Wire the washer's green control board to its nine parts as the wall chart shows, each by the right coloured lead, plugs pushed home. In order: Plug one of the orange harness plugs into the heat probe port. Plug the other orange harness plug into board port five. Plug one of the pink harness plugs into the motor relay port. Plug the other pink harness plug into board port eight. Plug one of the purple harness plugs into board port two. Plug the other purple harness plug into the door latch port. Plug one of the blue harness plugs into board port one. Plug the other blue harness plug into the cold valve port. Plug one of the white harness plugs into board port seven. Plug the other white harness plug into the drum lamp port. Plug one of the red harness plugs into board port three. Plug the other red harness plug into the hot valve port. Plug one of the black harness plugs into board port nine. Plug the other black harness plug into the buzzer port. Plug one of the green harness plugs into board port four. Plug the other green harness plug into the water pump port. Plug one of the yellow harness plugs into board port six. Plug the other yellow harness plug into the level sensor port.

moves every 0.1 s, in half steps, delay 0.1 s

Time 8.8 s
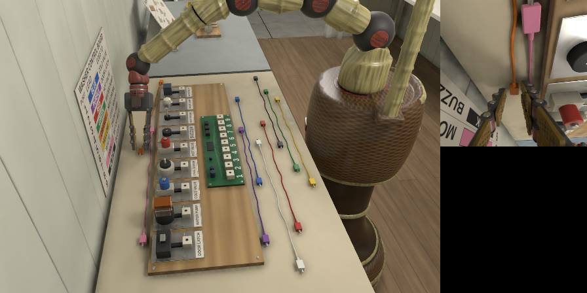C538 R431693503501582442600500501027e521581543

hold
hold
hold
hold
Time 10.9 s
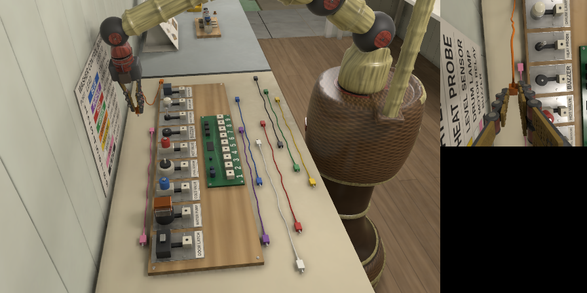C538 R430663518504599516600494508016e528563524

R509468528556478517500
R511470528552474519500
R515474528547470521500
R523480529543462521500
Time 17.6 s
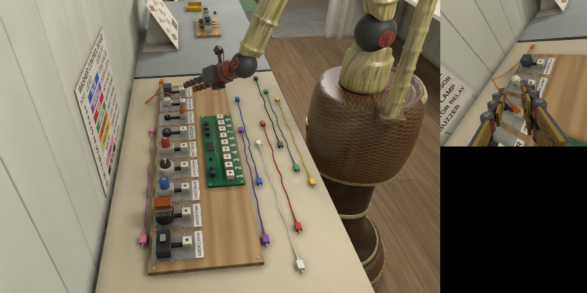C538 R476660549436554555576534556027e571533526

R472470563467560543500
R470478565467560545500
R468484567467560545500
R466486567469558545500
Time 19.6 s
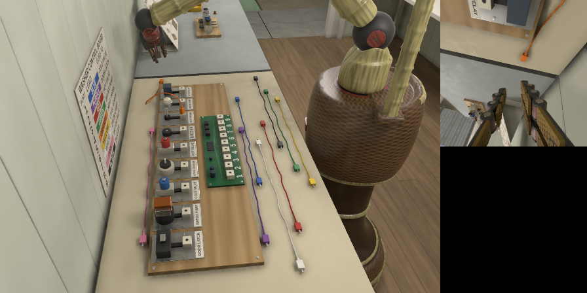C538 R435664620499576564404517479027e532571559

R491568522491528520500
R496560510496514512500
R500542502498506508500
R504524500
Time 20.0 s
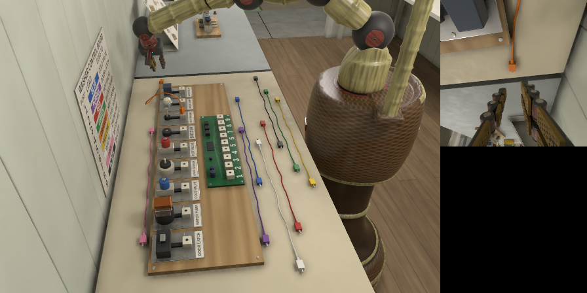C538 R432678626502581558400501501027e528585564

hold
R504500500
hold
hold
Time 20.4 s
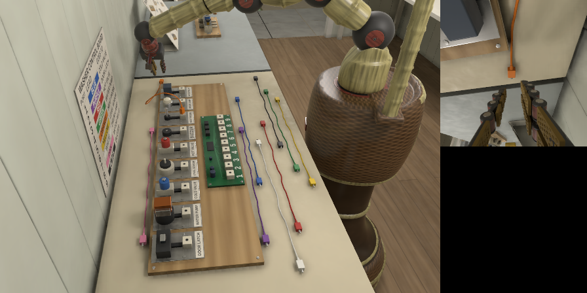C538 R432682626501582558400499502027e527587565

hold
hold
R504496496
hold
hold
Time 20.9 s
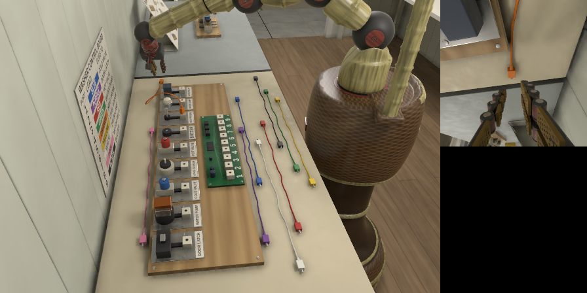C538 R432682626501582558400499502027e527587565

hold
R504502500
R504508500500502500500
R506518498
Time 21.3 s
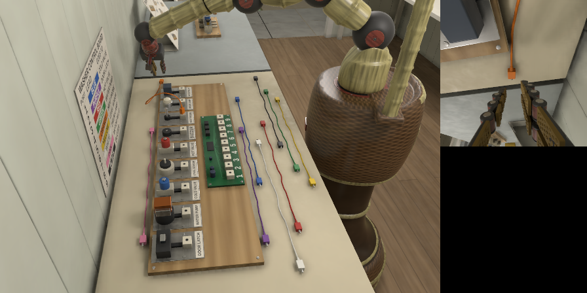C538 R432683626501582558400499502027e527587565

R506524496500504500500
R506528496500504500500
R506530498
R504524498500502500500
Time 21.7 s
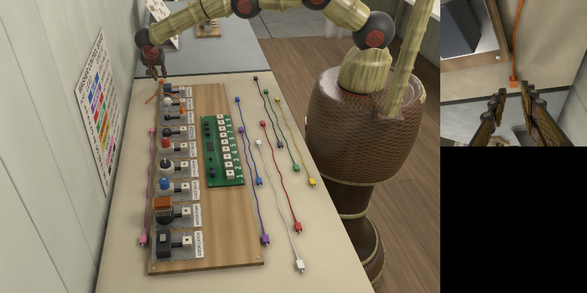C538 R432688625503582557400500505027e526591565

R506518498
R504510500
R504506500
hold
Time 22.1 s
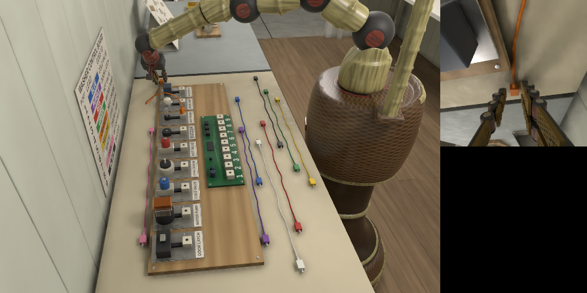C538 R433693625503582557400500506027e525594565

hold
R504500500500500500473
hold
hold
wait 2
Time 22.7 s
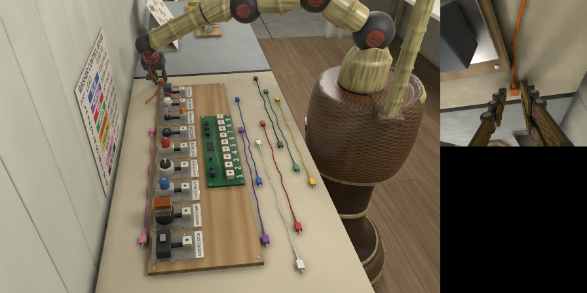C538 R432693625503582558400500506027e525595565

hold
hold
hold
hold
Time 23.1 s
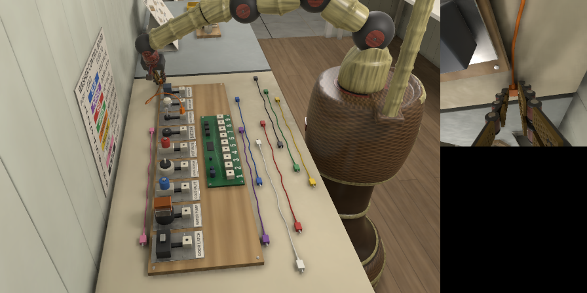C538 R432693625503582558400499506016e525595565

hold
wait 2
R506486498498500498500
R508468494494500498500
R512442482486498500500
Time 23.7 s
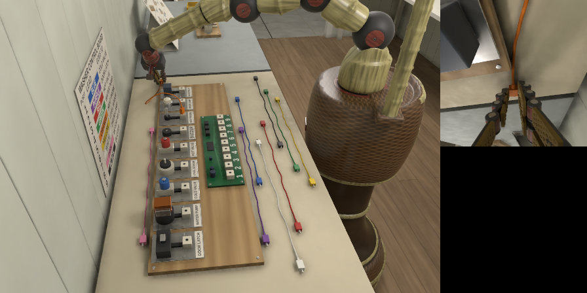C538 R433692625504582557400501506016e526594565

R523426469476498499500
R533418457464498499500
R539422447454498499500
R540428439450496499500
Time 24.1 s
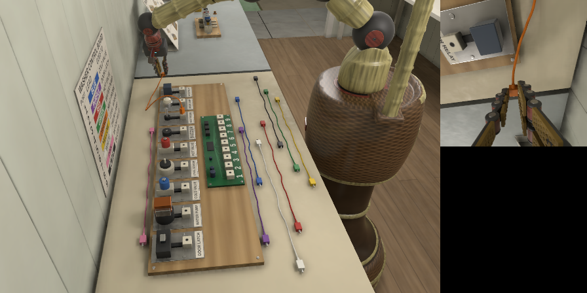C538 R438678617503592540400501503016e531578566

R540436435448496499500
R544444433448496501500
R544446431446498503500
R548450429446498505500
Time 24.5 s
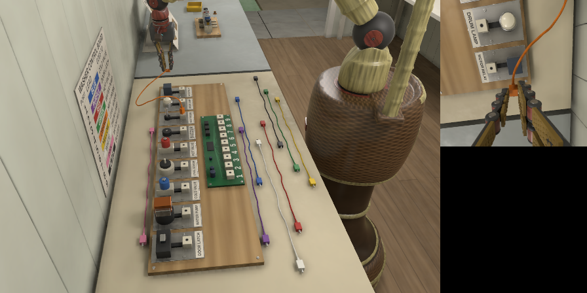C538 R446666603501600505400501500016e539561569

R548454427448500505500
R550460423448502507500
R550462421448504509500
R554468419450506509500
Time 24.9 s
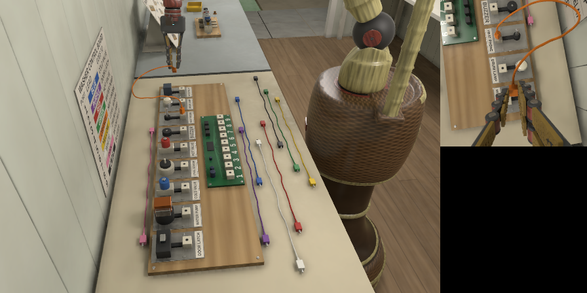C538 R456657588496595469400496501016e548551573

R554470419452508509500
R554474415454512511500
R556476413456514511500
R558482411458518511500
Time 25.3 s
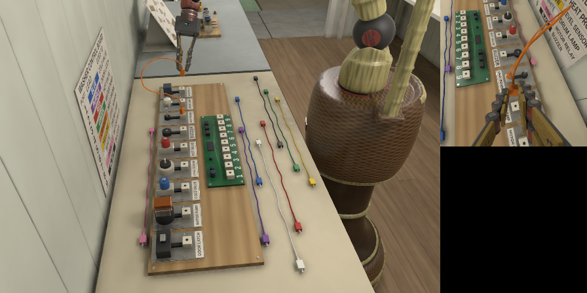C538 R467652570486579440401490510016e558544574

R558486413460522509500
R560490414464526507500
R560492412468528507500
R560498408472532505500
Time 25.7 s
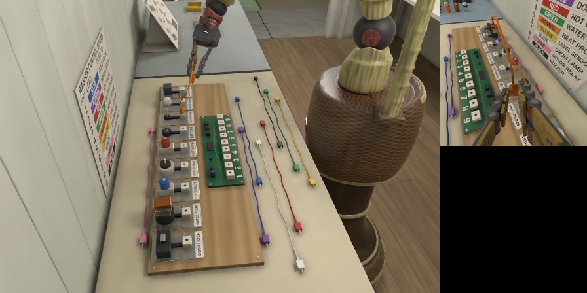C538 R480650552469559425405489530016e569539570

R560502410478534501500
R562508412482536500500
R562512414486536498500
R562520416492538496500
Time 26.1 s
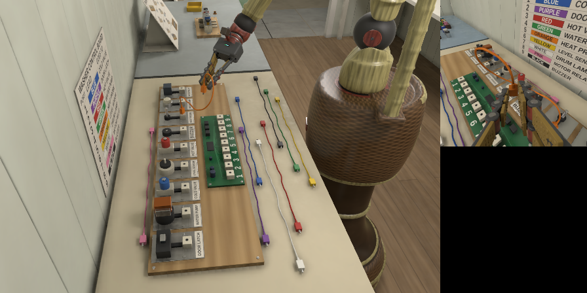C538 R492651533449547428417494555016e582534561

R562526418496538492500
R562536422500538488500
R558546427504536486500
R548556439506530488500
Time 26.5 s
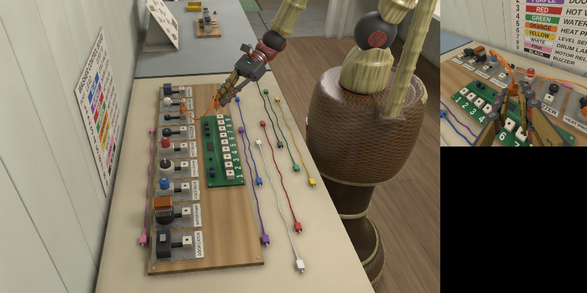C538 R505658515433550445436499577016e597531548

R535562455506524488500
R521562473504516490500
R506554486502510494500
R500538496
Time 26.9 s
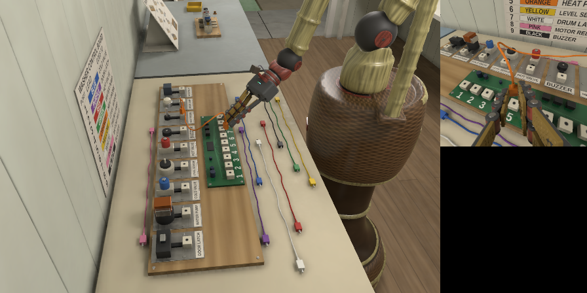C538 R511672506430557458448500586016e602536540

R500522500
R500508500
hold
hold
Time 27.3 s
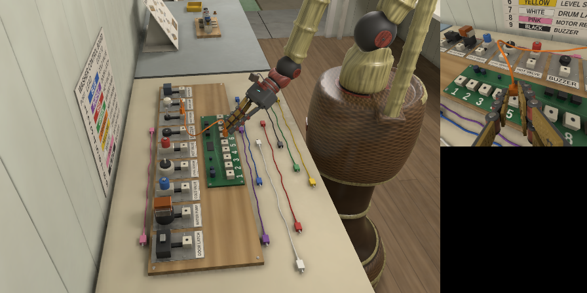C538 R510677505430558459449500586016e598541539

hold
R502496502
hold
R500496504
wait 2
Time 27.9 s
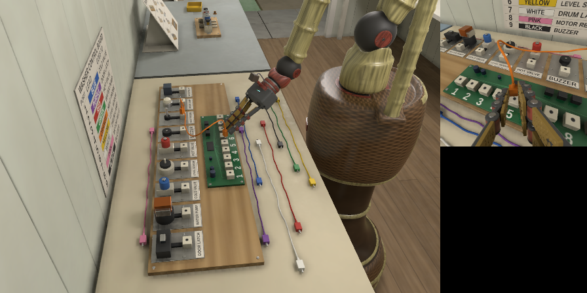C538 R510677506430558459449500586016e598541539

hold
R502498502
R500504502500500498500
R500508500
R500508500500500498500
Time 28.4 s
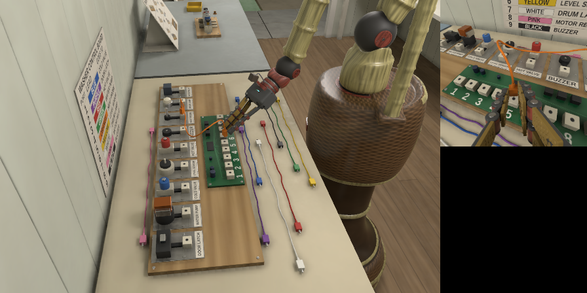C538 R510678506430558459450501586016e597541539

R502508502
R502508502
R502508502e482508498
R502506500
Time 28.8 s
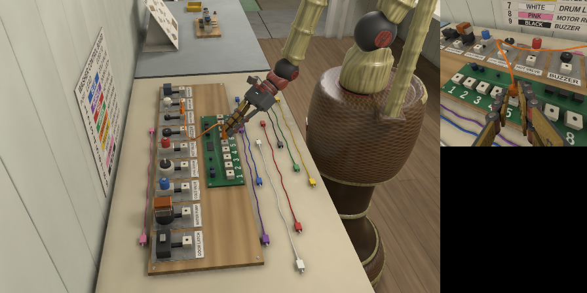C538 R509680506431559459449501586016e595542539

R502506500
R504508502
R504510502
R504512502
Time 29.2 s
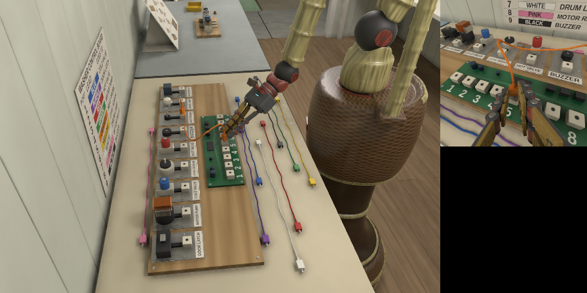C538 R509682506430558458449501586016e593543538

R504514500
R504518500
R504520500
R506516500
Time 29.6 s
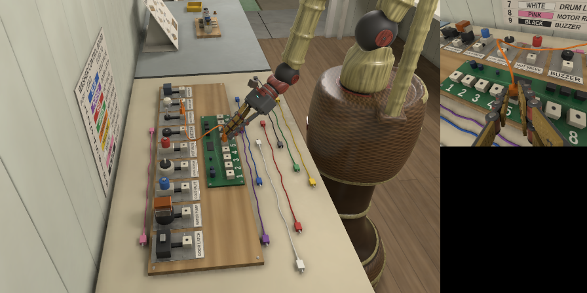C538 R509683506430558458450501586016e592545538

hold
R506514502
R504508502
R502504502
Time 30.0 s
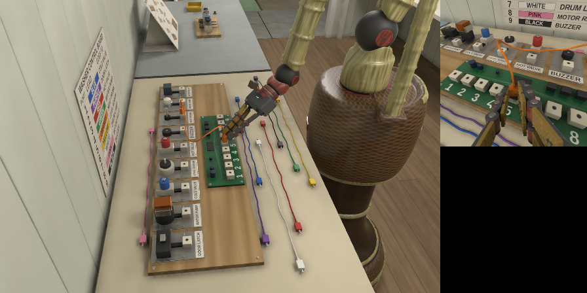C538 R509683506429557458449500586016e592546538

R502500502
hold
hold
R502496502500500500500
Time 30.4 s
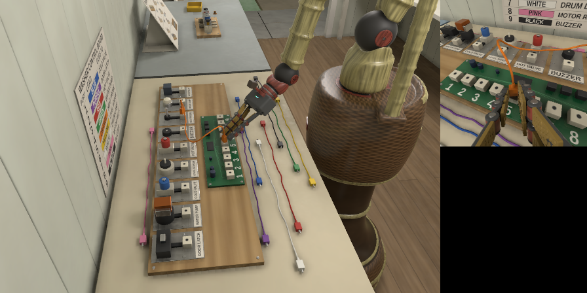C538 R509683506430558458449501586016e592545538

hold
hold
hold
R502496502500500500511
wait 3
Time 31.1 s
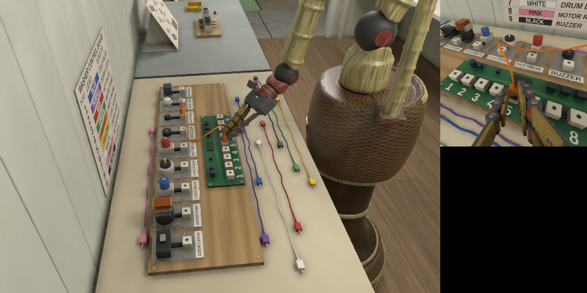C538 R509683506430558458449501586016e592545538

hold
hold
hold
hold
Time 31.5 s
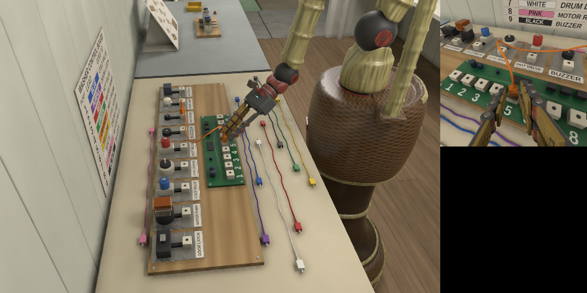C538 R509683506430558458449501586026e592544538

R512490506500500498491
R522476513
R529448521498498502500
R531422525496492506500
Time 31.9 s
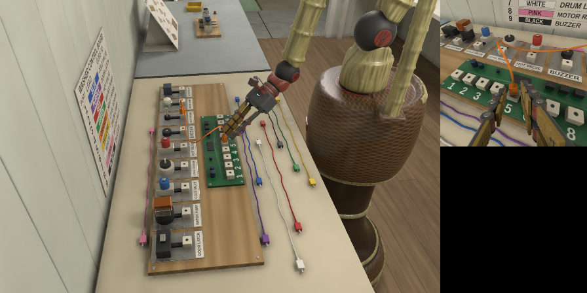C538 R511681507431559459449501586027e594542539

R521396525494484508500
R505384524494478512500
R481382524494468516500
R461388523496460516500
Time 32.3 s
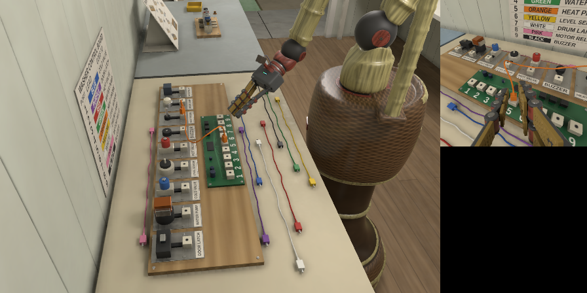C538 R516664511431554452443501582018e606529544

R439402524498452516500
R423420526502446514500
R411442530510444510500
R403458532518444506500
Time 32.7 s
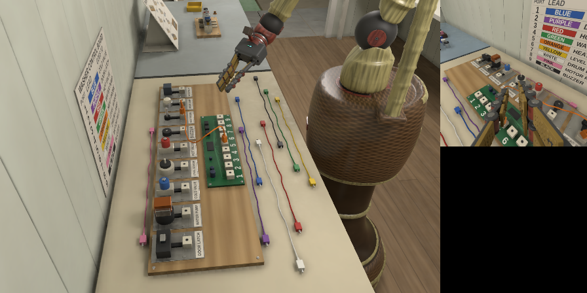C538 R504641516446546429418493557018e598523550

R399476529526448503500
R397488529534454499500
R395500529542460497500
R395510529546466495500
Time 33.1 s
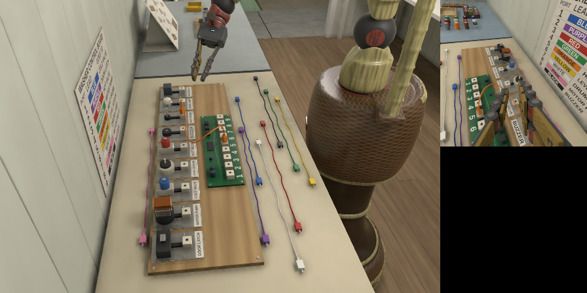C538 R485636522472557422404486524018e577527556

R399522527552472493500
R401530527556480495500
R403542526556486495500
R409556524556490497500
